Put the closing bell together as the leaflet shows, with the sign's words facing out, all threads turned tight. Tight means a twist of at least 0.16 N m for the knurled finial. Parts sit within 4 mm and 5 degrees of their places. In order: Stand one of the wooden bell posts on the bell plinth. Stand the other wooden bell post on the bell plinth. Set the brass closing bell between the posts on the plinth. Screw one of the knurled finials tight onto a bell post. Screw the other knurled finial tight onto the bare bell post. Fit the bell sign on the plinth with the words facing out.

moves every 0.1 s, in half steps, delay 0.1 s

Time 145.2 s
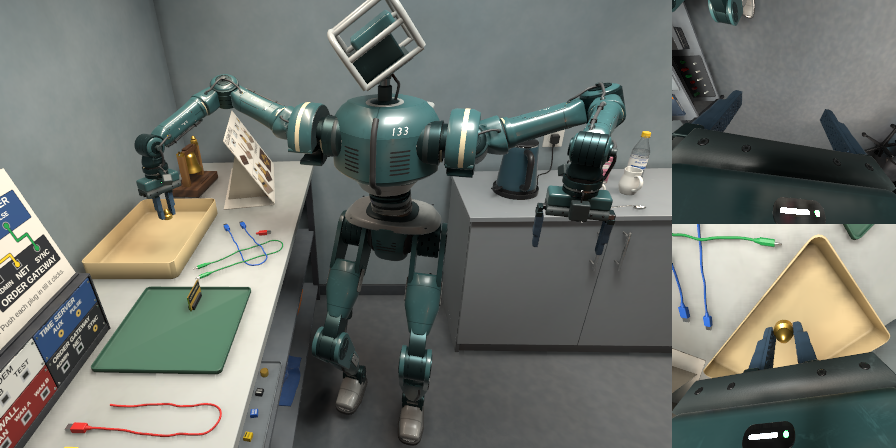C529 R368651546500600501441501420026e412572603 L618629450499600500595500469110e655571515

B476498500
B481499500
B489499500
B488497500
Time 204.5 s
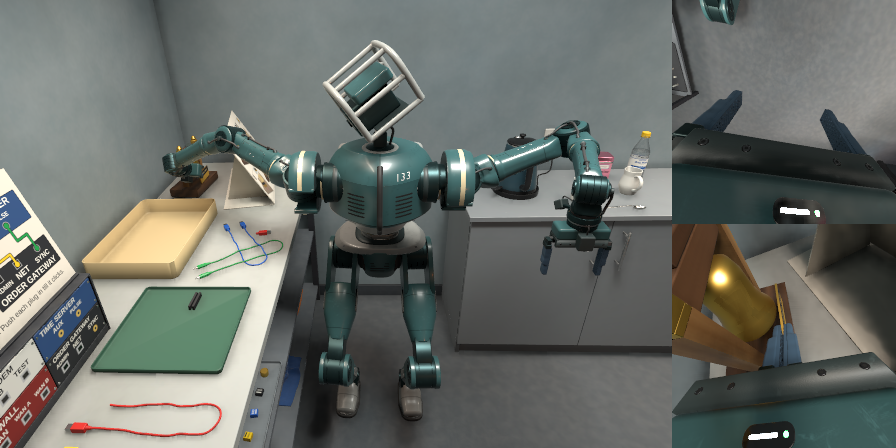C529 R356668669513555583599500485002e412609595 L635659470500600500600500492110e657601542

hold
R500500500
hold
R500500498
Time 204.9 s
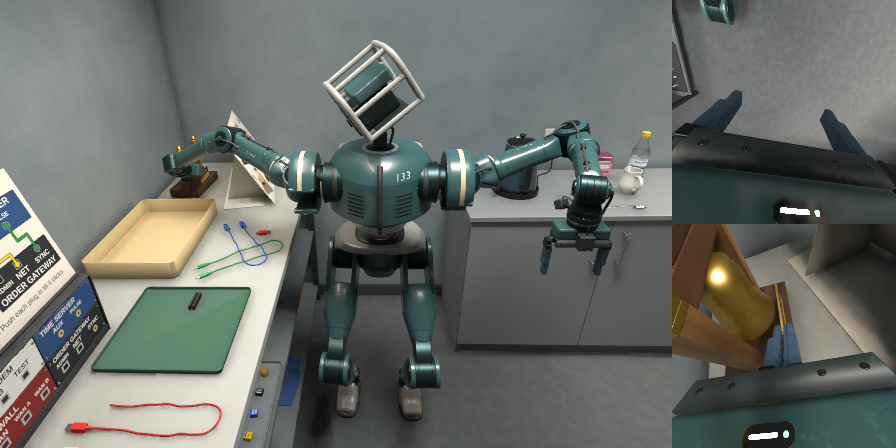C529 R356668669513555583599500485002e412609595 L635659470500600500600500491110e657601542

hold
R499498496
hold
R499500496
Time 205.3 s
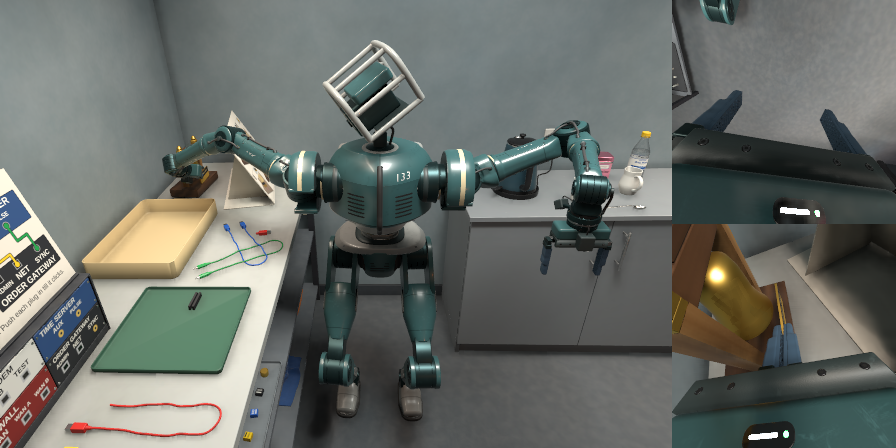C529 R356668668513555583599500485002e412609595 L635659470500600500600500492110e657601542

hold
R501500496
hold
R500498498
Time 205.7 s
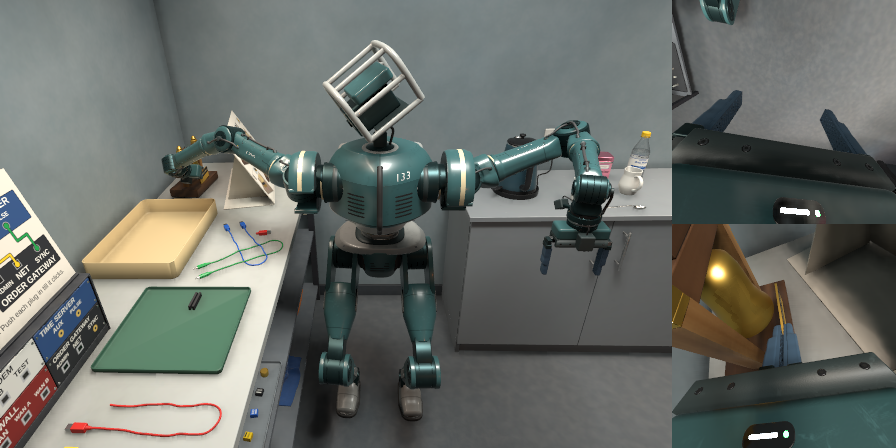C529 R356669668513555583599500485002e412608595 L635659470500600500600500492110e657601542

R499498498
R499500496
R499500496
R500500500
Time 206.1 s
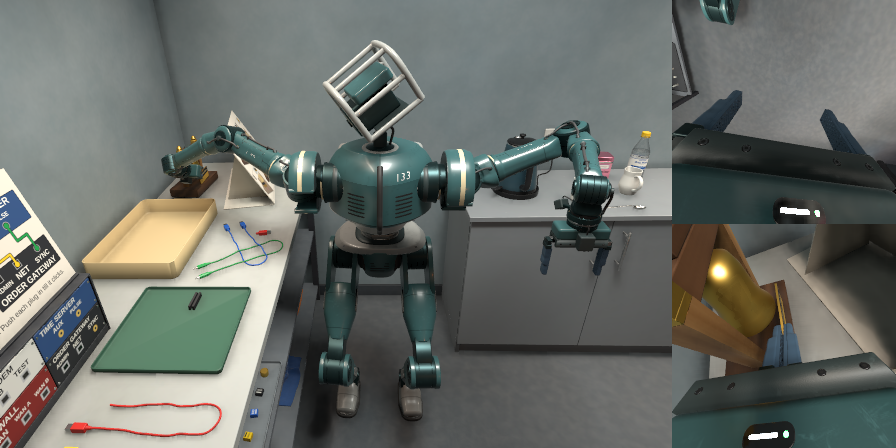C529 R356668667513554583599500484002e412608595 L635659470500600500600500491110e657601542

hold
hold
hold
hold
